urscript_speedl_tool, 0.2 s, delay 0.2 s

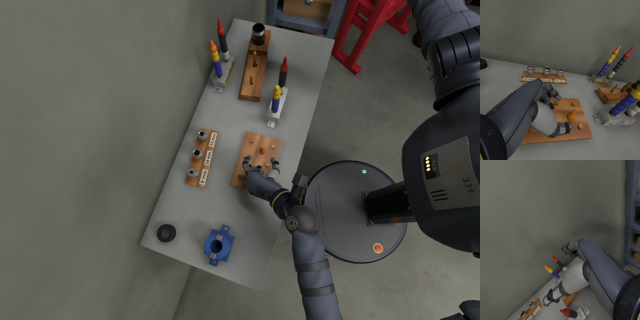R 86 420 507, -79 46 -40, -40 10 91, 96, tips 15 -12 123, 21 106 124, 4 106 125, -13 107 122, -28 104 102. L 6 698 195, 8 61 79, 99 3 -12, 34, tips 16 -13 124, 15 -80 125, 6 -43 74, -10 -41 66, -22 -39 60. Camera 763, -8 96 27, 100 8 0

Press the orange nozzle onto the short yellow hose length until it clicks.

speedl(in_tool([0.000, 0.000, 0.000, 0.00, 0.00, 0.00]), a=5) # right
rq_move(0) # right
set_thumb([0.000, 0.000, 0.000]) # right
set_index([0.000, 0.000, 0.000]) # right
set_middle([0.000, 0.000, 0.000]) # right
set_ring([0.000, 0.000, 0.000]) # right
set_little([0.000, 0.000, 0.000]) # right
speedl(in_tool([0.007, -0.001, 0.072, 0.00, 0.00, 0.00]), a=5) # left
rq_move(192) # left
set_thumb([0.000, -0.008, 0.000]) # left
set_index([0.000, 0.016, 0.000]) # left
set_middle([0.000, 0.000, 0.000]) # left
set_ring([0.000, 0.000, 0.000]) # left
set_little([0.000, 0.000, 0.000]) # left
